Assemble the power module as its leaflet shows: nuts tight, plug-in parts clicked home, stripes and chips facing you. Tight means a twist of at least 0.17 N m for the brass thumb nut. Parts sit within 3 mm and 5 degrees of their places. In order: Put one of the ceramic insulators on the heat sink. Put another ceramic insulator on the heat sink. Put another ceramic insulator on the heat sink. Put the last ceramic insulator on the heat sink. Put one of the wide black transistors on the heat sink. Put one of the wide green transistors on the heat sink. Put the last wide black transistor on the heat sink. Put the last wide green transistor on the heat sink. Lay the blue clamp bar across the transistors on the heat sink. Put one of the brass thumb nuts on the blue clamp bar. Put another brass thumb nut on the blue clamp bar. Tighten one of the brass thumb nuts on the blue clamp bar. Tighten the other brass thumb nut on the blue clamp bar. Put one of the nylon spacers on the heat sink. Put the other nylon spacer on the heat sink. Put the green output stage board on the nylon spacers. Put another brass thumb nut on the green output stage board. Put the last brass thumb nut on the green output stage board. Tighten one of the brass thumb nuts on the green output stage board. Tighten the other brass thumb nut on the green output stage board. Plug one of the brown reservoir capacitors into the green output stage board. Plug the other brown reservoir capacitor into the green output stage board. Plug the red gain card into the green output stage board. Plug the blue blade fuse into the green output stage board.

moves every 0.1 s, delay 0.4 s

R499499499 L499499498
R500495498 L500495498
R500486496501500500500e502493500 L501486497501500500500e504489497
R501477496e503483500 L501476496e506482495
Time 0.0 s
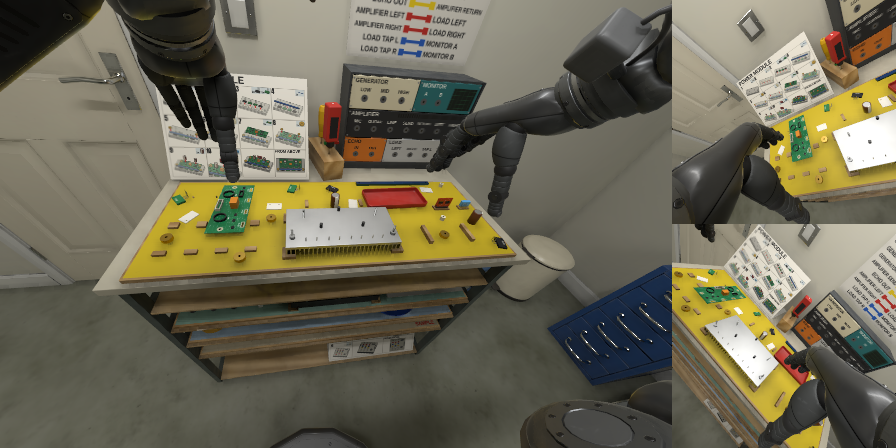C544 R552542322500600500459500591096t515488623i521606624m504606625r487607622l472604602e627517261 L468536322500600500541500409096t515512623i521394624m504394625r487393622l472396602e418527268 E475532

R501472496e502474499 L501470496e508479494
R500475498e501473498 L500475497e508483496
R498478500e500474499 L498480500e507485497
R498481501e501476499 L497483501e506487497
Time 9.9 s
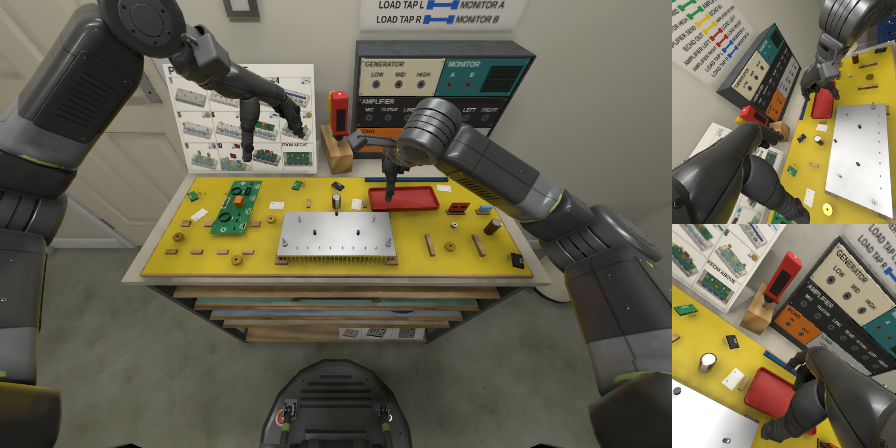C553 R532592355501600503503497600057t515497625i515596625m506544574r490540566l479539560e599571296 L472560346500600500428500431096t515512623i521394624m504394625r487393622l472396602e397552295 E500545

R499512501 L455528503501529500500
L455527504500528500500
R501499499 L455527504500529501500
L455528504500529501500
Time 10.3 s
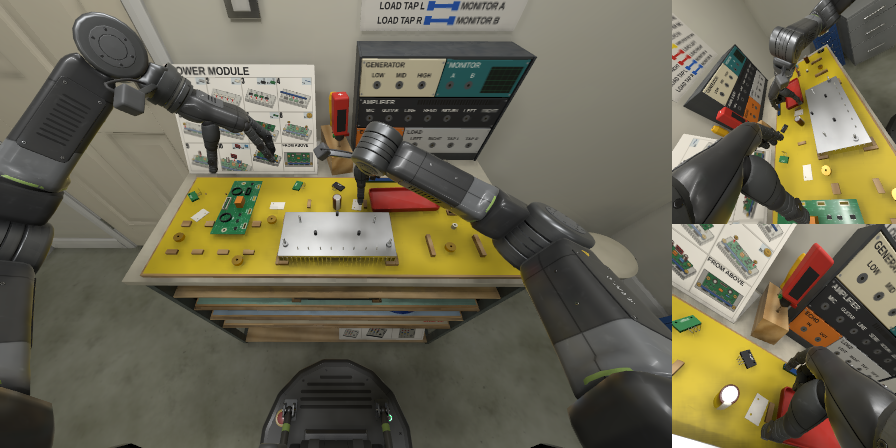C553 R518606365501600505512495599058t515497624i515596625m506544574r490540566l479539560e585576302 L450574349500600500404500471096t515512623i521394624m504394625r487393622l472396602e390560287 E500545

L456529504500528501500e511494512
L458530503500528501500e513488514
L460532503501526501500e517490516
L468532503501521501500e519493516
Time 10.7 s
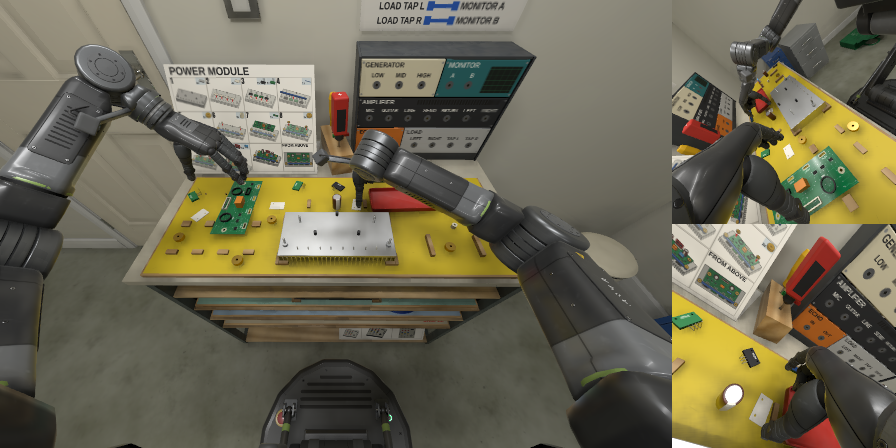C553 R518608365501600505512495599058t515497624i515596625m506544574r490540566l479539560e584578301 L433585350501600500400501507096t515512623i521394624m504394625r487393622l472396602e390564287 E500545

L481529501501513502500e514499512
L493520500501506502500
L499510499
L500502499
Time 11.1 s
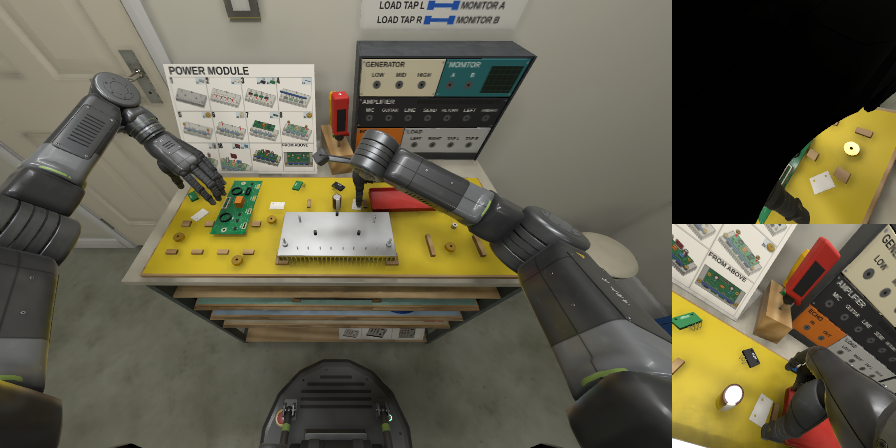C553 R518608365501600506512494599058t515497624i515596625m506544574r490540566l479539560e584578301 L413600352502600500413502548096t515512623i521394624m504394625r487393622l472396602e395561292 E500545

hold
hold
hold
hold
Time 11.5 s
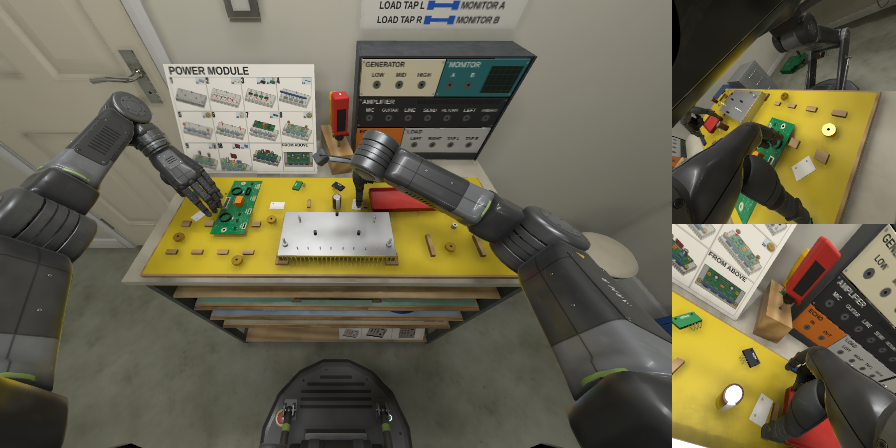C553 R518608365501600505512495599058t515497624i515596625m506544574r490540566l479539560e584578301 L409608352501600500417500556096t515512623i521394624m504394625r487393622l472396602e399561294 E500545

R502499499 L502497498
L503497498
R502499499
L501498498
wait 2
Lm500501500
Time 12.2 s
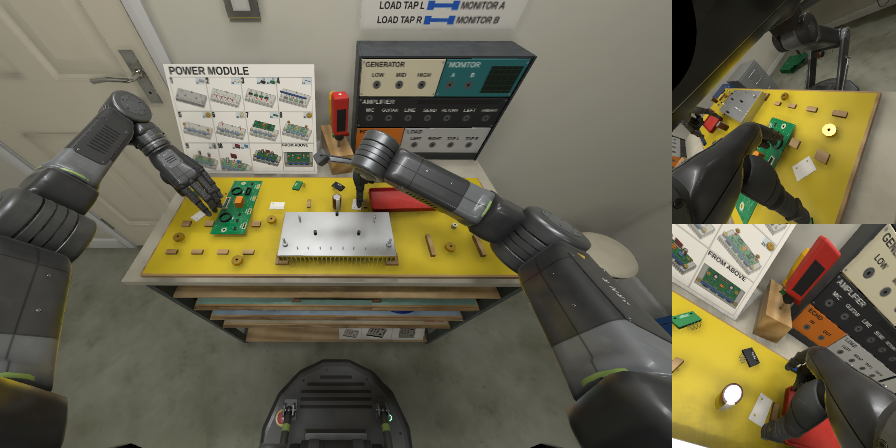C553 R518608365501600505512495599058t515497624i515596625m506544574r490540566l479539560e584578301 L409607352500600500417500556096t515512623i521394624m504394625r487393622l472396602e398561294 E500545

Li498500500m500515500r500508501l500501501
Li496500500m500547485r500538496l502520507
Li495500500m501555465r502563471l505552498
Lm502541453r502553450l507562471
Li498500500m502517464r502526452l505541452
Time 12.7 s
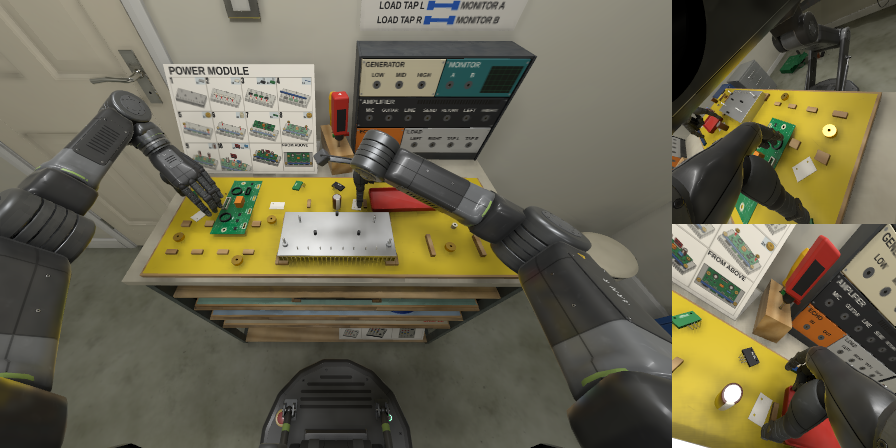C553 R518608365501600505512495599058t515497624i515596625m506544574r490540566l479539560e584578301 L409607352500600500417500556096t515512623i521394624m504394625r487393622l472396602e398561294 E500545

Lm501505483r501505473l502514462
Ll500500483
Lm500501499
R501503499 Lt500495501i500505501r500499499l501499498
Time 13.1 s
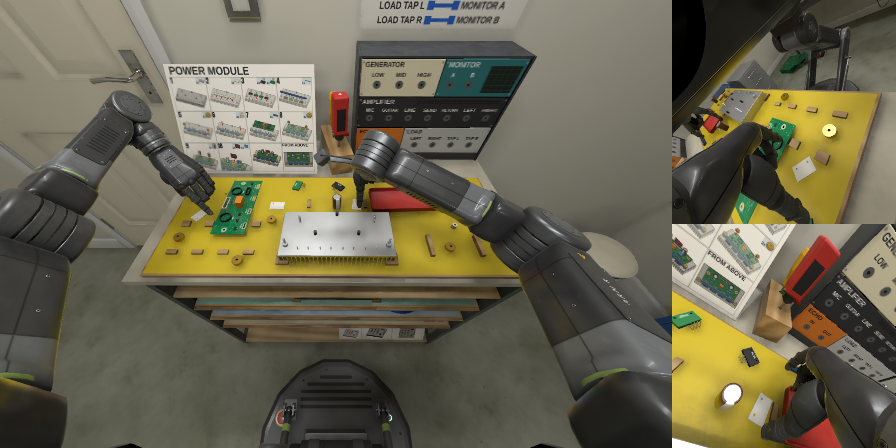C553 R518608365501600505512495599058t515497624i515596625m506544574r490540566l479539560e584578301 L409607352500600500417500555074t515512623i516395624m505451592r489456594l477448600e398561294 E500545

R501510499 Lt500489501i500511501r500499499
R502514499 Lt500488501i500512501
R502512499 Lt500489499i500513495l500500499
R501508500 Lt500490494i500513487
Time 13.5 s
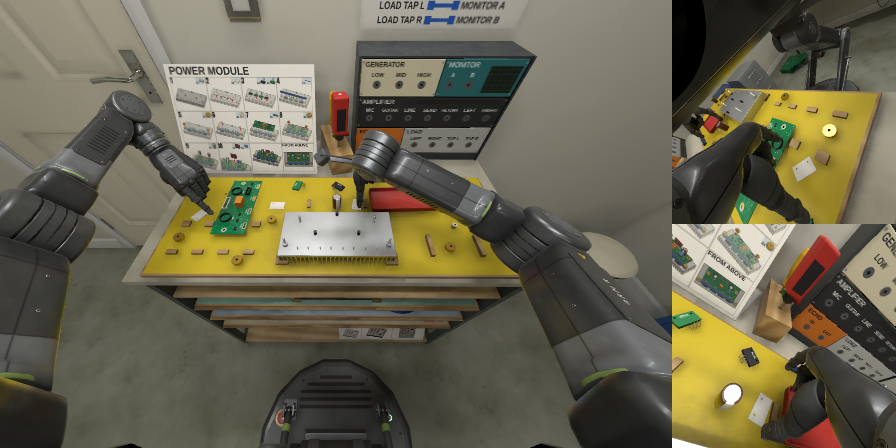C553 R518608365501600505512495599058t515497624i515596625m506544574r490540566l479539560e584578301 L409607352500600500417500556072t515512623i515395624m506456575r490460567l478462561e398561294 E500545

R500503503 Lt500488487i500513483
R500500505 Lt501489484i501510488
R501498507 Lt501490488
R501498508 Lt500495494
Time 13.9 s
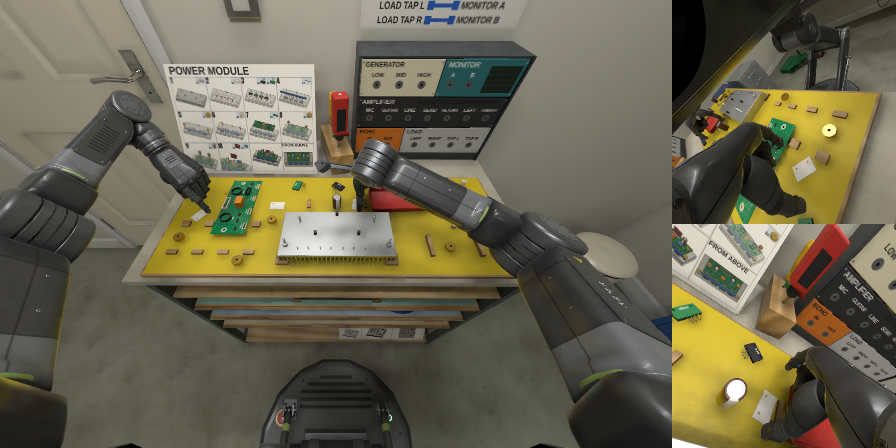C553 R519613365501600505512495599058t515497624i515596625m506544574r490540566l479539560e585580300 L409607352500600500417500556051t515499624i516409624m506457575r490460566l479461560e398561294 E500545

R501498509 Lt500497498i500503500
R501499509 Lt500497499i500500499
R501499509 Lt500495499i500505499m500500499r500500499l500500499
R501499506 Lt500498500i500501500r500501500l501500500
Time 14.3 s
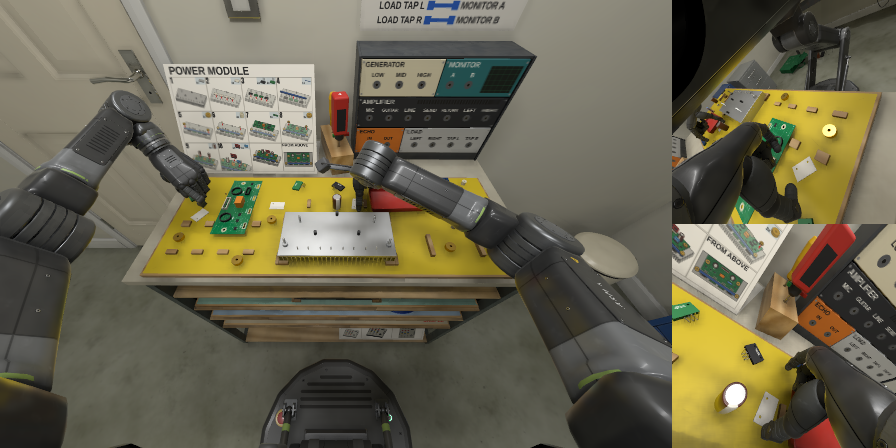C553 R519614367501600505512495599058t515497624i515596625m506544574r490540566l479539560e584580300 L409607352500600500417500556029t517485609i516424608m506457575r490460566l479461560e398561294 E500545

Lt500498500i500503500r500500499
Lt501493498i501508497m500500497r500500498l500500498
Lt500501500i500501500m500500501r500499500l499500500
Lt500502500i499497501m500500501r500500501l500500501
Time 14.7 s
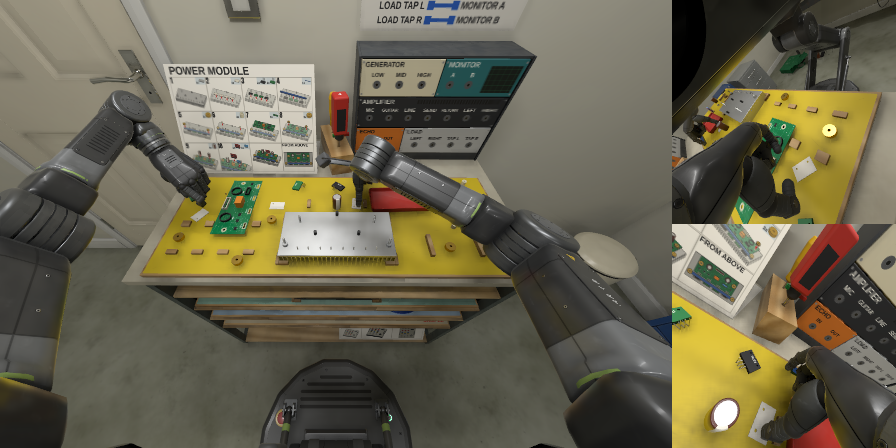C553 R519614372501600505512495599058t515497624i515596625m506544574r490540566l479539560e582580301 L409607352500600500417500556023t516480606i517427607m506457574r490460566l479461559e398561294 E500545

hold
R501500500
Li500499500
R500500501
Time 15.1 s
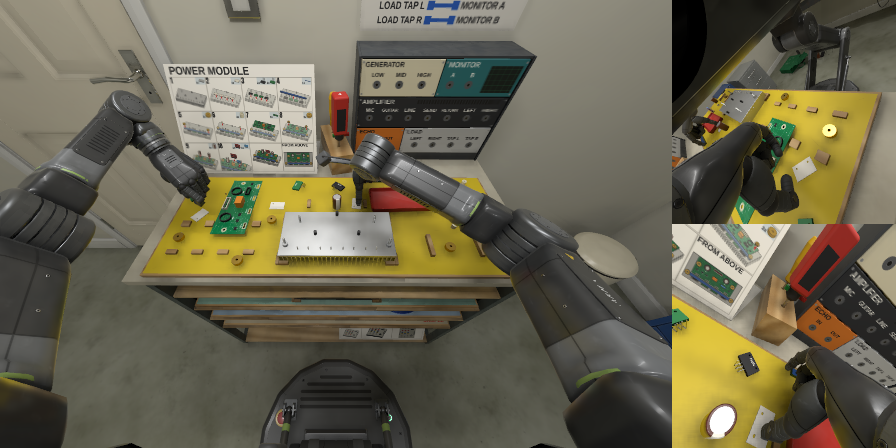C553 R519614372501600505512495599058t515497624i515596625m506544574r490540566l479539560e581579301 L409607352500600500417500556015t517475605i518433606m506457572r490460565l478461558e398561294 E500545

R501500503t500501500
R501500505t500502500
R501500507
R501499508t500504501
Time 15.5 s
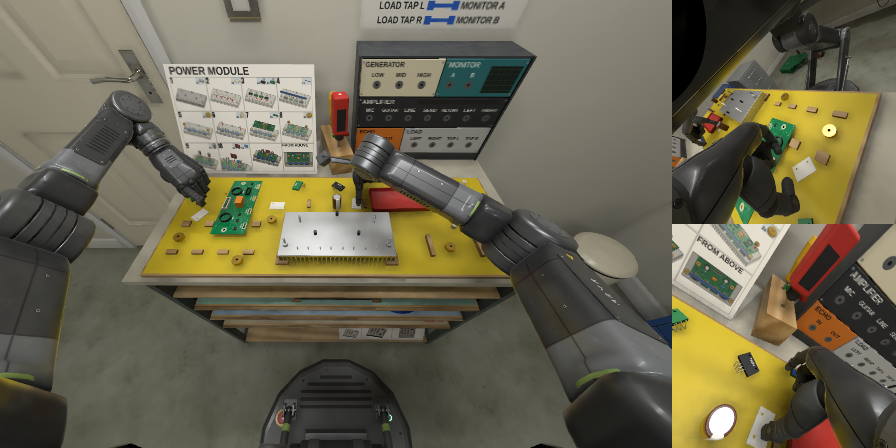C553 R519614373501600505512495599059t515496624i515596625m506544574r490540566l479539560e581579301 L409607352500600500417500556022t516479606i517428608m506457574r490460566l479461560e398561294 E500545

R501499508e497495503
R501499507t500504501
R502500505
R501500502
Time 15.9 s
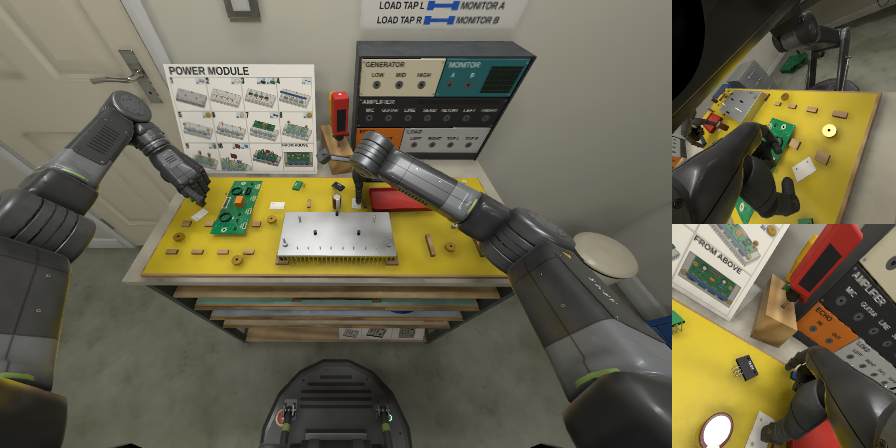C553 R519614375501600505512495599060t515495624i515596625m506544574r490540566l479539560e580579302 L409607352500600500417500556022t516479606i517427608m506457574r490460566l479461560e398561294 E500545

hold
hold
R501495494
R501491488
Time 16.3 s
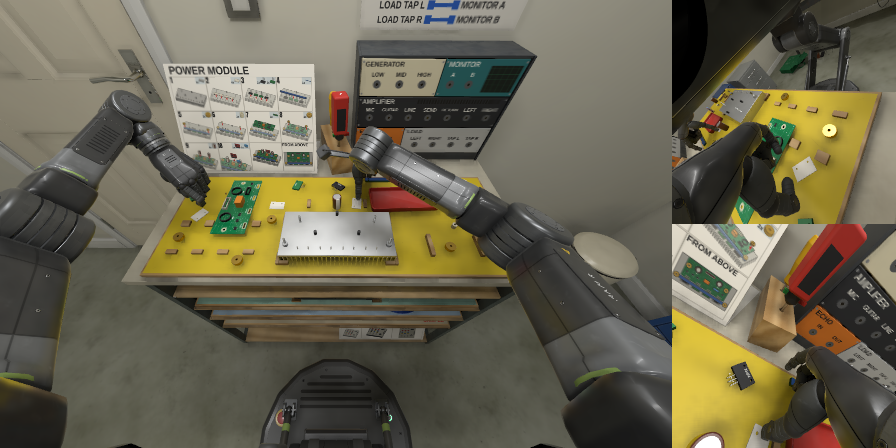C553 R519614378501600505512495599058t515497624i515596625m506544574r490540566l479539560e579577303 L409607352500600500417500556022t516479606i517427608m506457574r490460566l479461560e398561294 E500545

R500491479t500501500
R500496473t500499500
R500502476t500498500
R501506482
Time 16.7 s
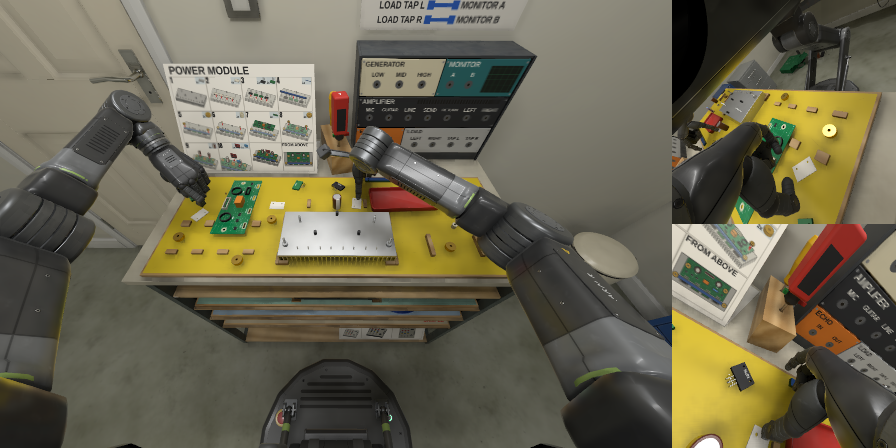C553 R519613377501600505512495599057t515498625i515596625m506544574r490540566l479539560e579577303 L409607352500600500417500556022t516479606i517427608m506457574r490460566l479461560e398561294 E500545

R500506490
R500505496
hold
hold
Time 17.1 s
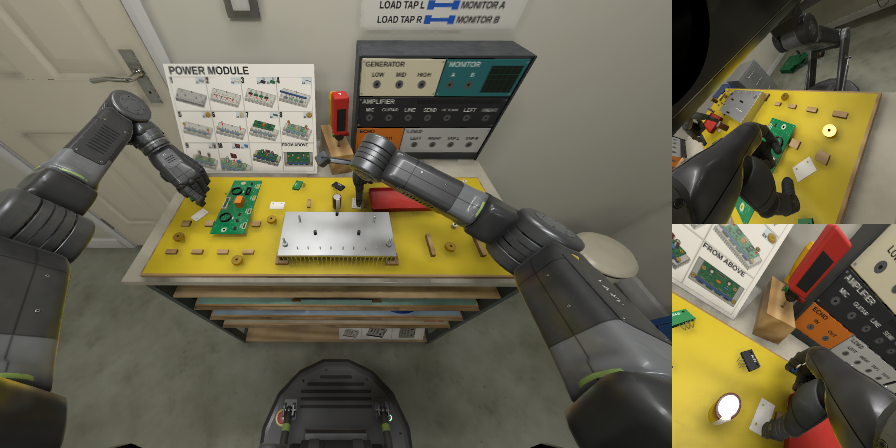C553 R519612368501600506512494599057t515498625i515596625m506544574r490540566l479539560e583579301 L409607352500600500417500556022t516479606i517427608m506457574r490460566l479461560e398561294 E500545

hold
R501500501
R501500503
R501499505t501501499
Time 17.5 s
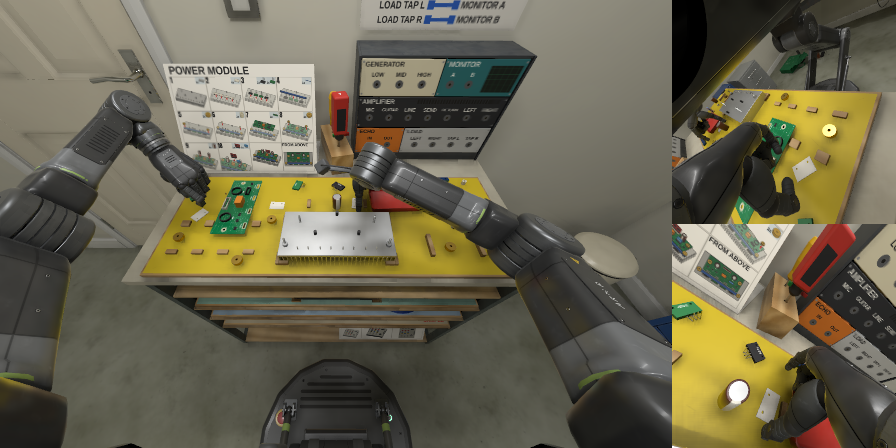C553 R518614366501600505512495599058t515497625i515596625m506544574r490540566l479539560e584581300 L409607352500600500417500556022t516479606i517427608m506457574r490460566l479461560e398561294 E500545

R501499506
R501499507t501503500
R501499507
R501499507
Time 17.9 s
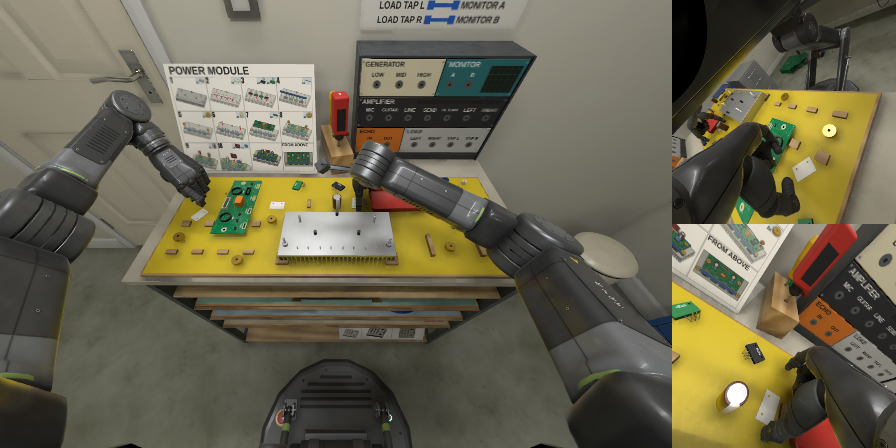C553 R518614367501600505512495599060t515495624i515596625m506544574r490540566l479539560e584581300 L409607352500600500417500556022t516479606i517427608m506457574r490460566l479461560e398561294 E500545

R501499507
R501499506
R501499505t500502500
Rt499502501
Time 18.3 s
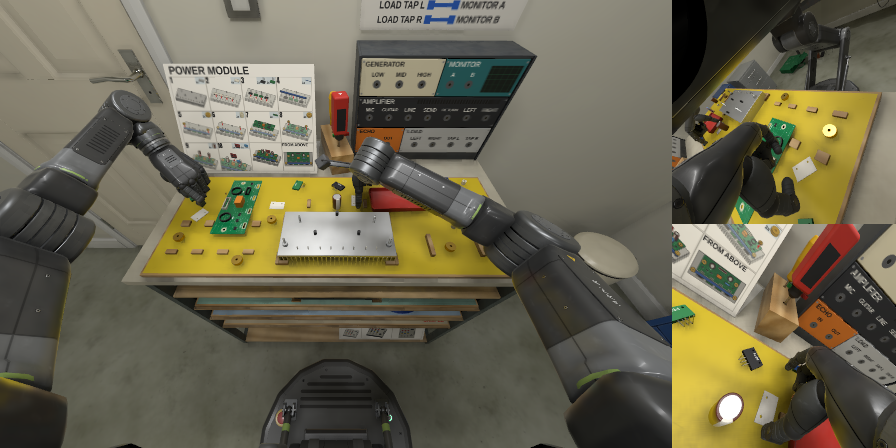C553 R518614370501600505512495599058t515497624i515596625m506544574r490540566l479539560e582580301 L409607352500600500417500556022t516479606i517427608m506457574r490460566l479461560e398561294 E500545

hold
hold
hold
R501497498t500499500i500497500
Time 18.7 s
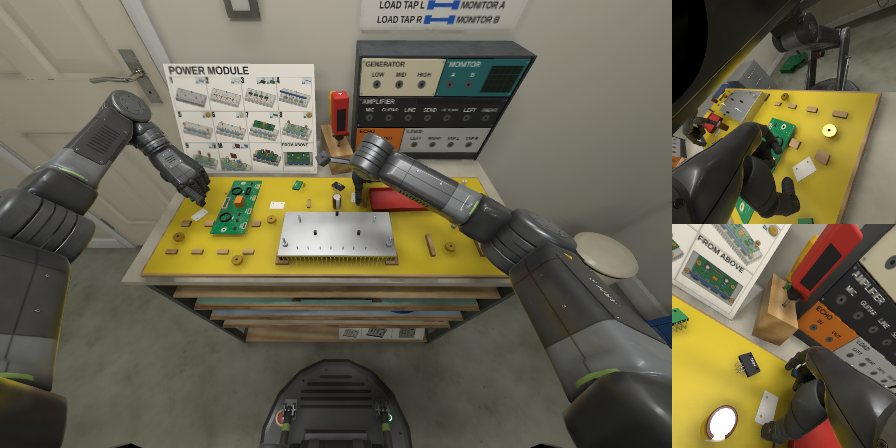C553 R518614373501600505512495599058t516497624i515596625m506544574r490540566l479539560e581579301 L409607352500600500417500556022t516479606i517427608m506457574r490460566l479461560e398561294 E500545

R501494497i500491496
R501493495499499501500i500487489e503494501
R500495494499498501500t500499499i501487483
R500496494499498500500t500505501i500493497r500500499
R500498494499498499500t501523500i501489502m500500497r500500497l500500498
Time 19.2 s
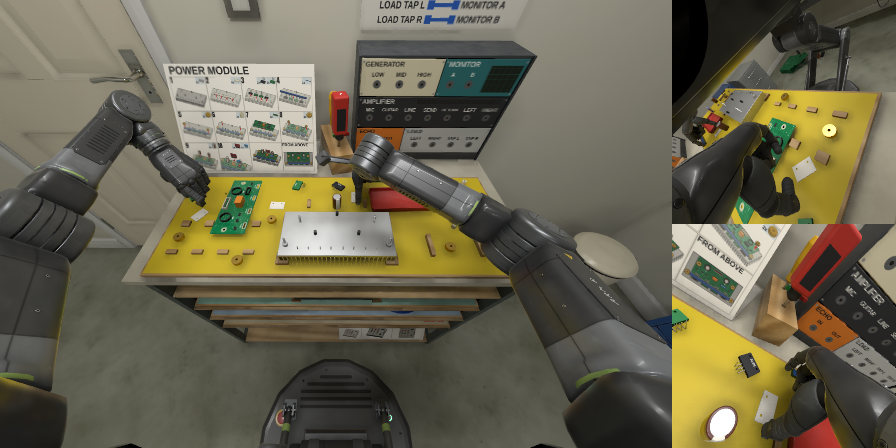C553 R518614373501600505512495599056t515498625i515594625m506544574r490540566l479539560e581579301 L409607352500600500417500556022t516479606i517427608m506457574r490460566l479461560e398561294 E500545

R501497495499497500500t500504500i500499496m501500500r500499500l499500500
R501498494499497500500t500501497i500502492m500500501r500500501
R500498494498498500500t500498492i500505493l500500501
R499498494498498500500t500509484i500501498
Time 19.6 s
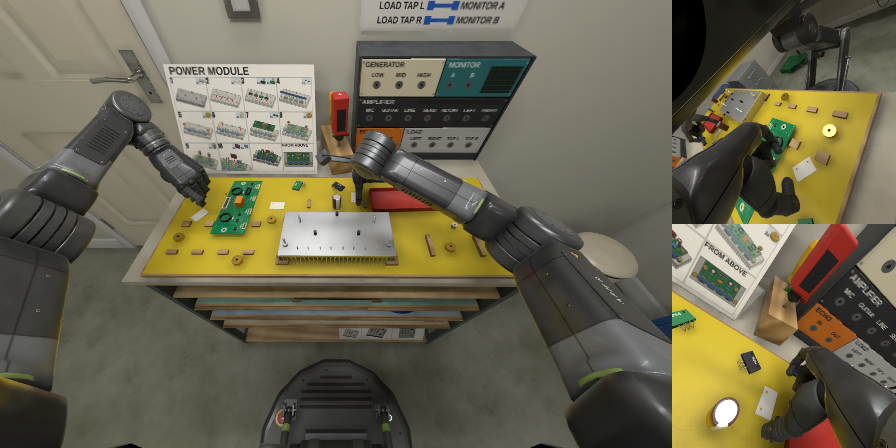C553 R518612371500600504509496599047t515500625i515579615m506544574r490540566l479539560e582578302 L409607352500600500417500556022t516479606i517427608m506457574r490460566l479461560e398561294 E500545

R500497494499497500500t501519490i501492499m500500499r500500499l501500499
R501498494499497500500t501523498i503482494m500500497r500500497l501500497
Rt499496501i500502500m500500499r500501500l501500500
Rt499493497i499505501m500500501r500500501l500500501
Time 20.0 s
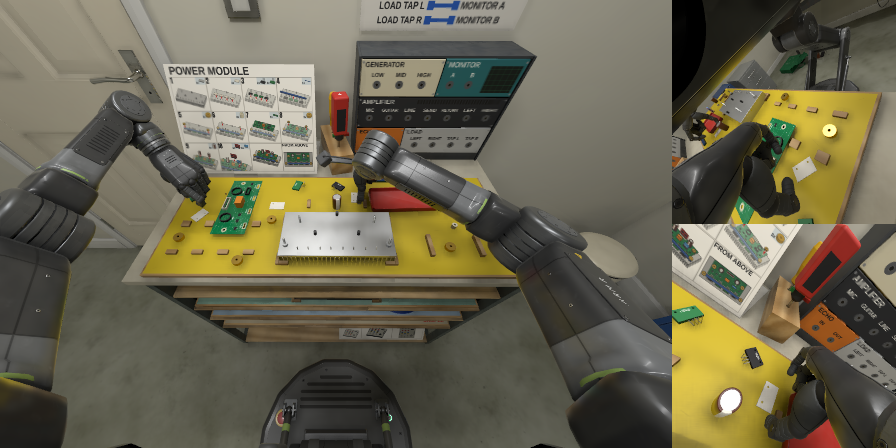C553 R518612369501600502506498600039t515507622i516578608m506544574r490540566l478539560e583578301 L409607352500600500417500556022t516479606i517427608m506457574r490460566l479461560e398561294 E500545

Rt500490493i498511503
hold
R500500499t501499496
R500506499
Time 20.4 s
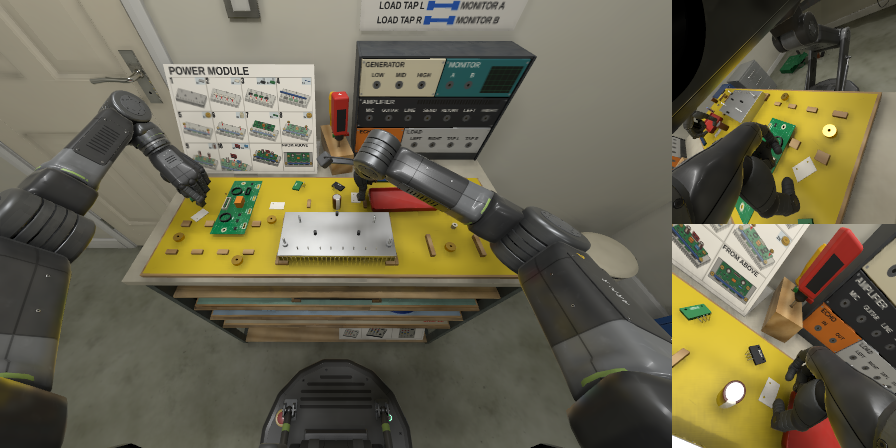C553 R518612367501600500503500600020t516522614i517571606m506544573r490540565l479539558e584578301 L409607352500600500417500556022t516479606i517427608m506457574r490460566l479461560e398561294 E500545

R500512499t500500499
R501514499
R501512499
R501509499
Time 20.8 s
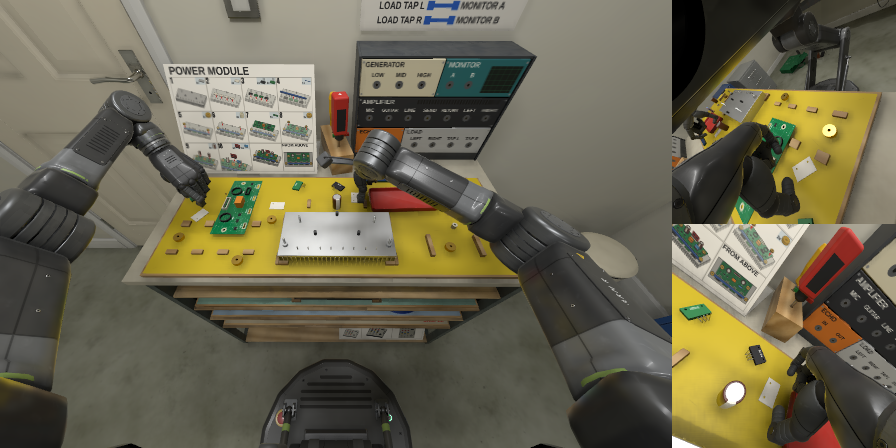C553 R518612367501600500503500600029t516516607i516578608m506544574r490540566l479539559e584578301 L409607352500600500417500556022t516479606i517427608m506457574r490460566l479461560e398561294 E500545

R501505499
R501502499
hold
hold
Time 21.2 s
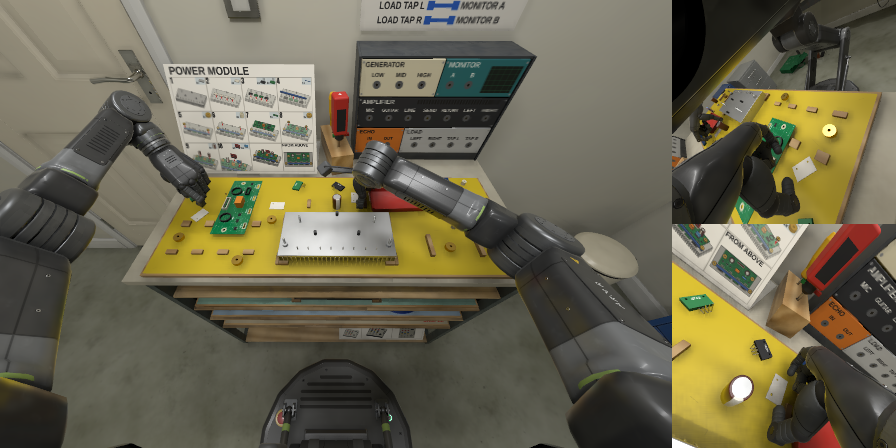C553 R518618367501600500503500600029t516516607i516578608m506544574r490540566l479539559e584581300 L409607352500600500417500556022t516479606i517427608m506457574r490460566l479461560e398561294 E500545

R501500499
hold
R501500499
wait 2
Rt500505500i500495500 L502504499
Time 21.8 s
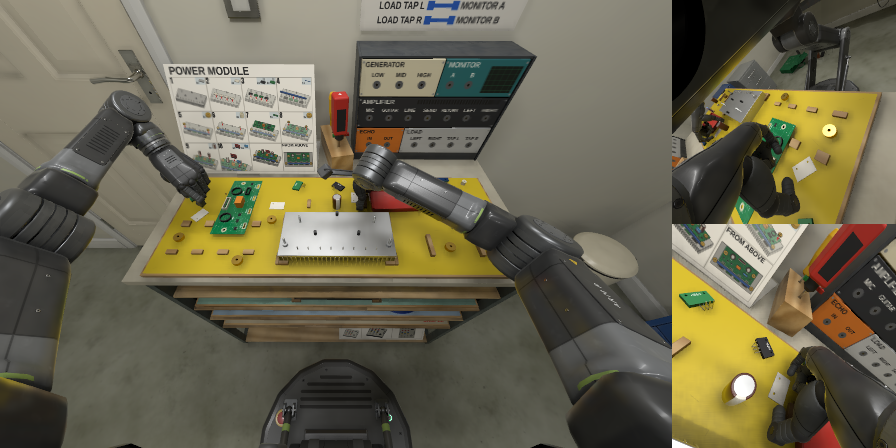C553 R518619367501600500503500600029t516516607i516578608m506544574r490540566l479539559e584581300 L409607352500600500417500556022t516479606i517427608m506457574r490460566l479461560e398561294 E500545

L502509499
Ri501495500 L501511498
Rt501503500i501495500 L501509498
Ri501495500 L501505498
Ri500495500
Rt499499499i500498499
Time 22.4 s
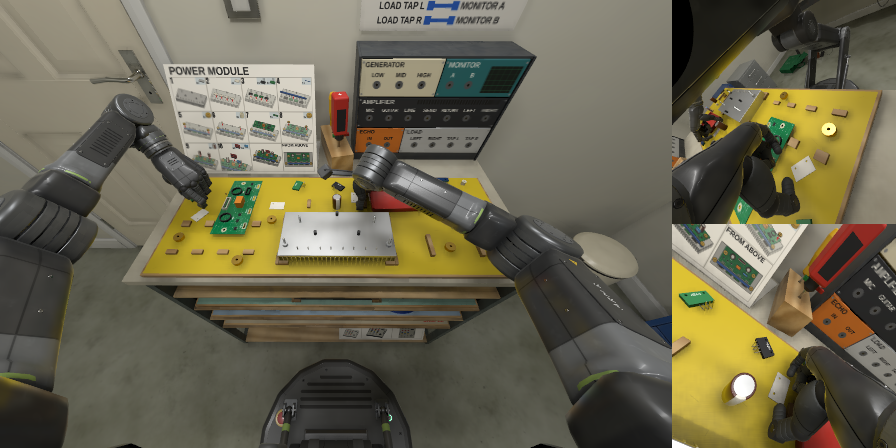C553 R518619367500600500503500600024t516520607i516575608m506544574r490540566l479539559e584582300 L409609352500600500417500556022t516479606i517427608m506457574r490460566l479461560e398562294 E500545

Rt499501498i500496498m500500498r500500498l500500499
Rt500505498i501495498m500500497r500500497l501500497
Rm500500497
Rt500507498i501493498m500500497r500500497l501501497
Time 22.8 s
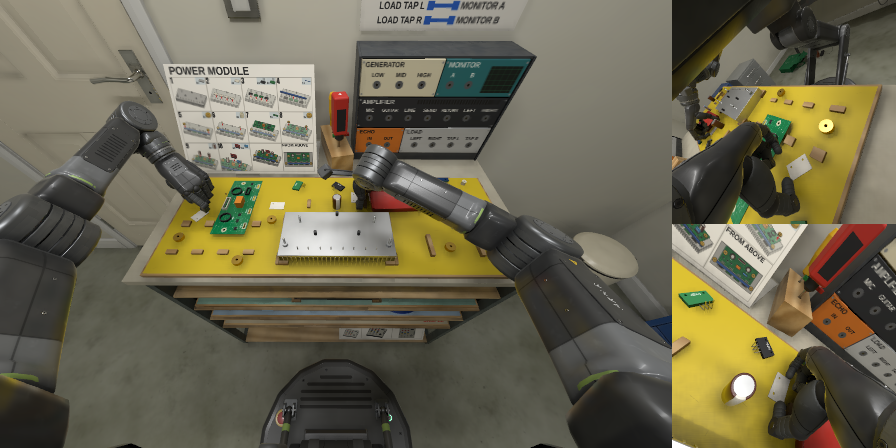C553 R518619367501600500503500600021t517522607i517572608m506544574r490540566l479539559e584581300 L409612352500600500417500555022t516479606i517427608m506457574r490460566l479461560e398564294 E500545

Rm500500497r500500497
R501495499m500500497l500500498
R501491499t500506498m500500497r500500497l500500498
R501485500
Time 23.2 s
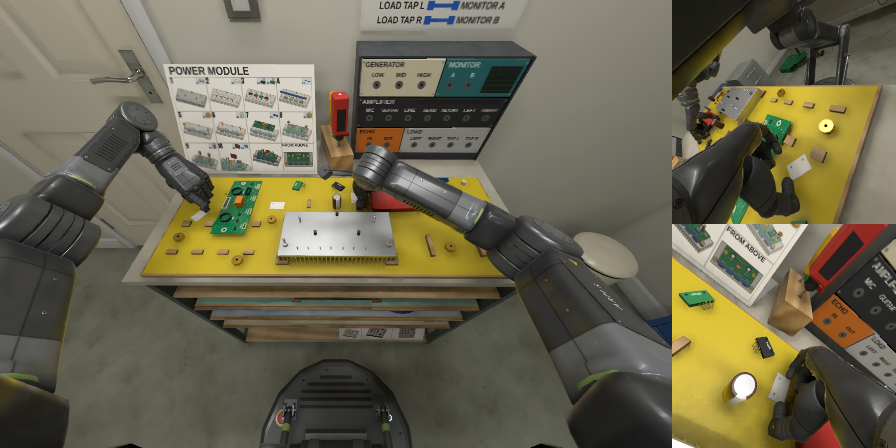C553 R518619367501600500503500600022t517521607i517571607m506544572r490540563l479539557e584582300 L409612352500600500417500556022t516479606i517427608m506457574r490460566l479461560e398564294 E500545

R500480499m500500497r500501497l500501498
R498468495500496501500
R496458490500491500500m500500497l500501498e506480505
R492458479500480500500m500501498r500501498e512480502
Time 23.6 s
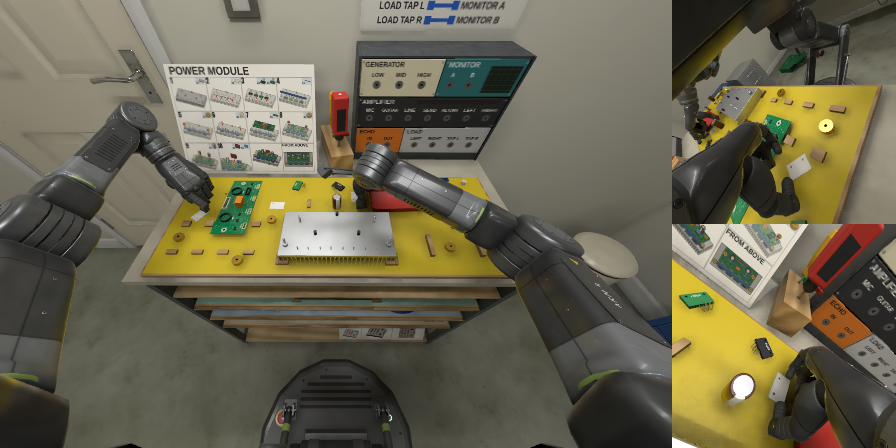C553 R518618367501600500503500600021t517521607i517571608m506544568r490540560l479540554e584581300 L409612352500600500417500556022t516479606i517427608m506457574r490460566l479461560e398564294 E500545

R487467469500470500500e515487498
R483480463499464500500e516495495
R482492462499462500500m500501499r499502499l500501499e514500494
R482498461499461501500
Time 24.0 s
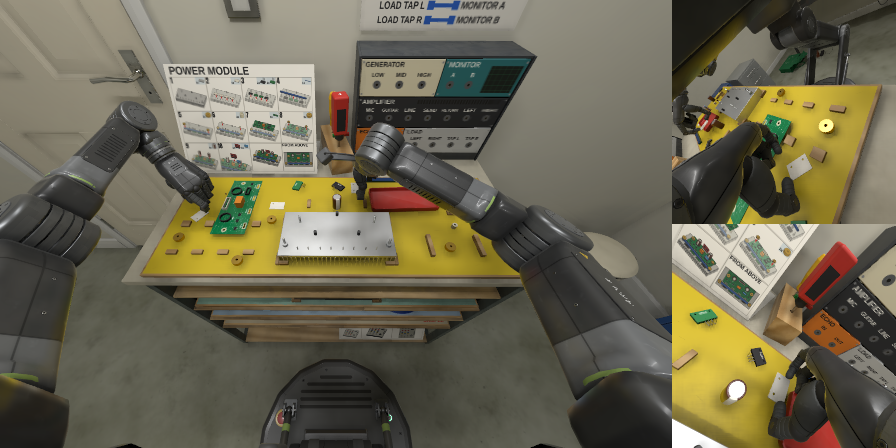C553 R517606365500600500497500600021t517521607i517571608m506544565r490541558l478541552e585575301 L409612352500600500417500556022t516479606i517427608m506457574r490460566l479461560e398564294 E500545

R482499461500460501500
R482499460500460501500
R482500460499461500500
R482503460499461500500
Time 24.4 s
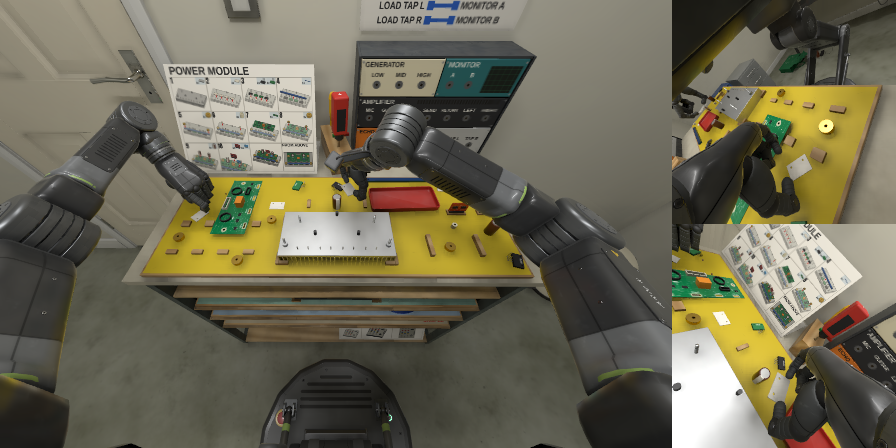C553 R510597351501600500451500587022t517521607i517571608m506545563r490542556l478541551e591572300 L409612352500600500417500556022t516479606i517427608m506457574r490460566l479461560e398564294 E500545

R482508462499462500500
R485517469499468501500
R490524478499478501500
R496522488499489501500
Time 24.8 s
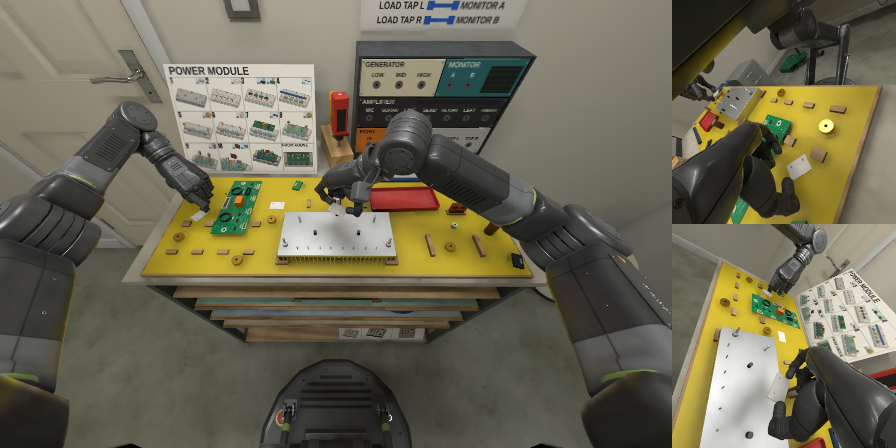C553 R502597335501600501412500547022t517521607i517571608m506546563r490543556l478542550e593574299 L409612352500600500417500556022t516479606i517427608m506457574r490460566l479461560e398564294 E500545

R499515495500496500500
R501507499
R501502499
hold
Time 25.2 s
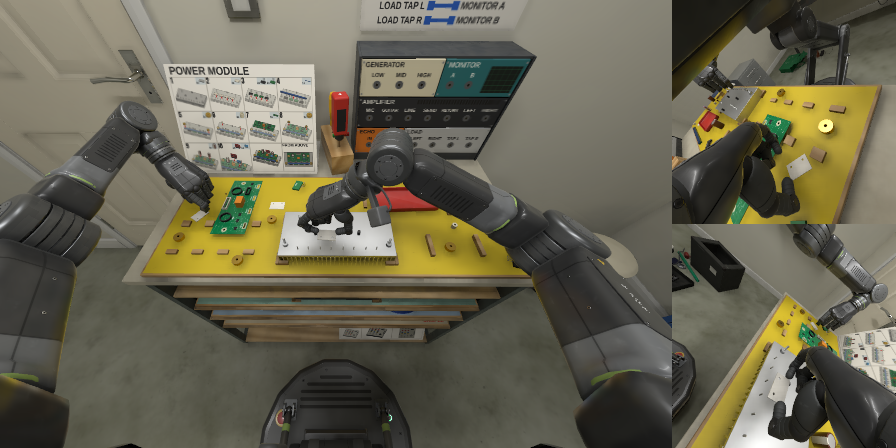C553 R496603322500600500400500503022t517521607i517571608m506546563r490543556l478542550e590578299 L409612352500600500417500556022t516479606i517427608m506457574r490460566l479461560e399564294 E500545

hold
R501500500499500501500
R500501501498501502500
R500502501
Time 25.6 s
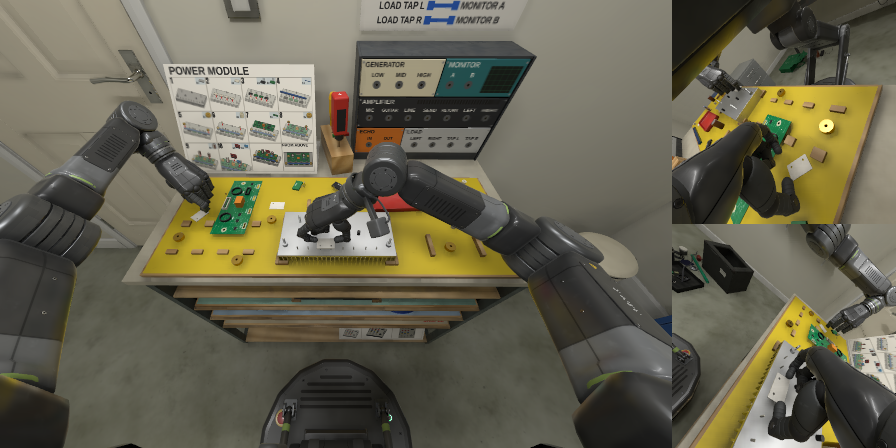C553 R496607321500600500400500500022t517521607i517571608m506546563r490543556l478542550e589580298 L409612352500600500417500556022t516479606i517427608m506457574r490460566l479461560e398564294 E500545

R501501500
R501501499
R501501499
R501501499
R501501499
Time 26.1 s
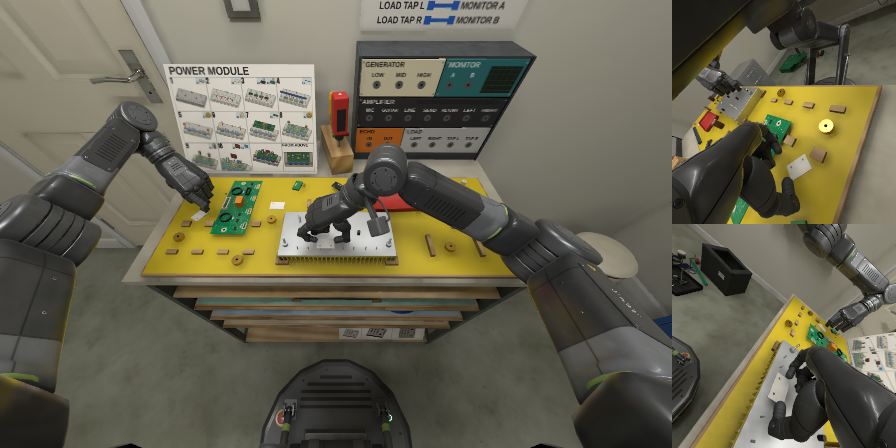C553 R495608322499600498400499501022t517521607i517571608m506546563r490543556l478542550e589581297 L409612352500600500417500556022t516479606i517427608m506457574r490460566l479461560e398564294 E500545

R501501499
hold
hold
hold
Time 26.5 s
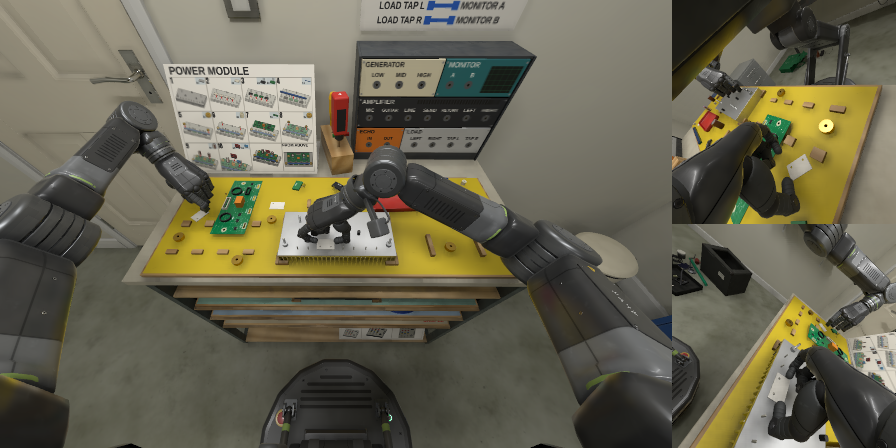C553 R495609322499600498400499501022t517521607i517571608m506546563r490543556l478542550e589582297 L409612352500600500417500556022t516479606i517427608m506457574r490460566l479461560e398564294 E500545

R501502499 L500505499
R501504499 L500512499
R501505499 L501515499
R501503499 L501512499
L501508499
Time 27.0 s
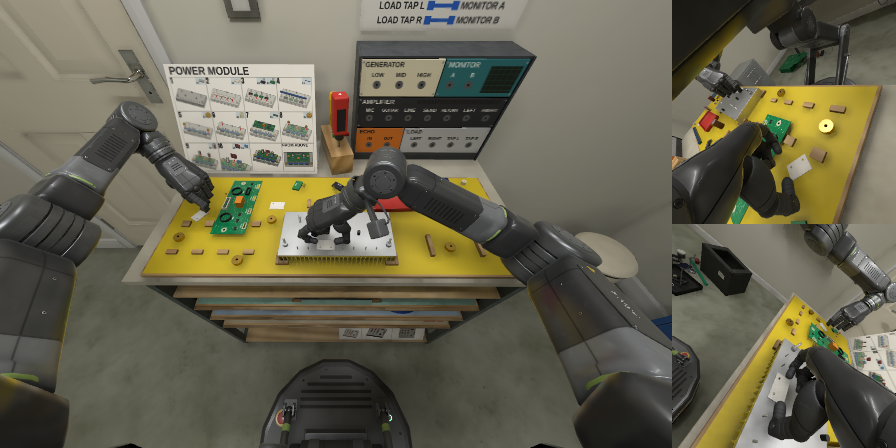C553 R495610322499600498400499501022t517521607i517571608m506546563r490543556l478542550e589582297 L409612352500600500417500556022t516479606i517427608m506457574r490460566l479461560e398564294 E500545

L501505499
hold
hold
hold
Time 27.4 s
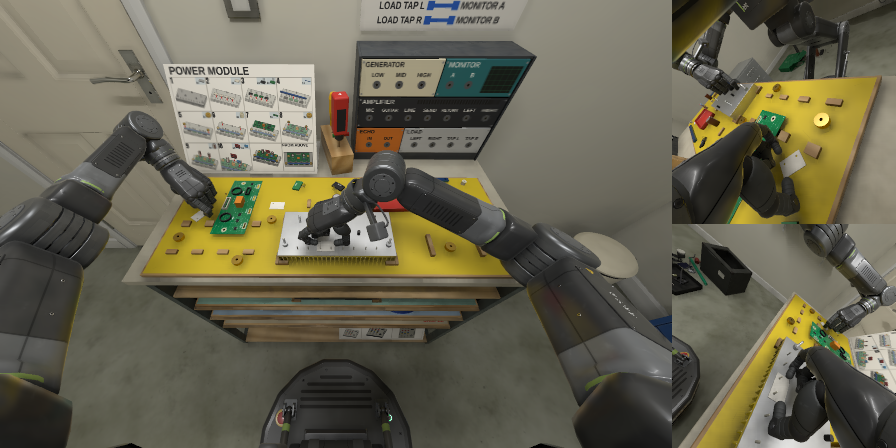C553 R495611322499600498400499501022t517521607i517571608m506546563r490543556l478542550e590583297 L409618352500600500417500555022t516479606i517427608m506457574r490460566l479461560e400566294 E500545

hold
Rt499504499i501494498 Lt500498501i500502501
Rt500501500i500498500 Lt501495500i501505500
Rt500499500i500501500
Rt500498500 Li500505500
Rt500497500i500503500 Lt500498500i500505500
Rt499497500i499504500
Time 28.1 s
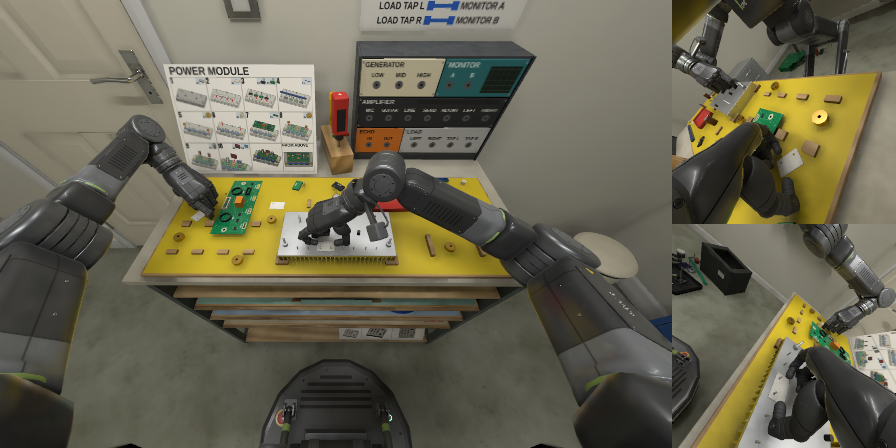C553 R495611322499600498400499501022t517521607i517571608m506546563r490543556l478542550e589583297 L409619352500600500417500556022t516479606i517428607m506457574r490460566l479461560e400567294 E500545

Rt498495501i499506500 Lt500498500i500505500
Rt498495501i499505500 Lt500497500i500504500
Rt500495501 Lt500499500i500500501
R501500499i500501500 Lt500499499i500502499r500500499l500500499
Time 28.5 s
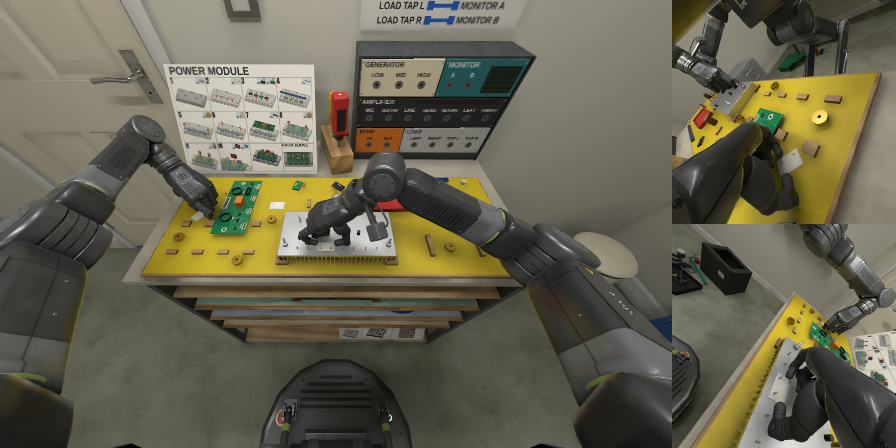C553 R495611322499600498400499501024t517520606i517572607m506546563r490543556l478542550e589583297 L409619352500600500417500556014t517474606i517433607m506457574r490460566l479461560e400567294 E500545

Rt501496500i500499500 Lt500497498i501504498m500500497r500500497l500500497
Rt501497500 Lt500495498i501506497l501500497
Lm500500497r500500497
Lt500494498i501508497m500500497r500500497l501499497
